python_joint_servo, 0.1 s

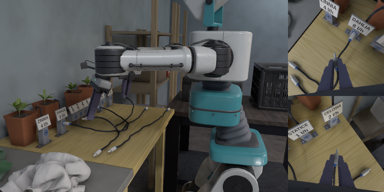R joints 85 43 -86 100 -113 94 -82, 537 -253 96, 26 -22 -94, -66 -75 -1, 12. L joints 90 30 -92 98 -109 92 -69, 530 153 95, 27 18 -95, 67 -74 6, 12. Torso joints 328. Base. Camera 28 1024 413, 29 -93 -23, -95 -30 1
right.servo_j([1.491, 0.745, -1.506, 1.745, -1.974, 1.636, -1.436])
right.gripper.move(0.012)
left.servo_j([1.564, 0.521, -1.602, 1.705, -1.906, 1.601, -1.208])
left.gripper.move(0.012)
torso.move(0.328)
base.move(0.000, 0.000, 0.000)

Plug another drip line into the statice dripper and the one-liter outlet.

right.servo_j([1.489, 0.710, -1.511, 1.685, -1.986, 1.560, -1.603])
right.gripper.move(0.000)
left.servo_j([1.559, 0.456, -1.604, 1.631, -1.921, 1.531, -1.369])
left.gripper.move(0.000)
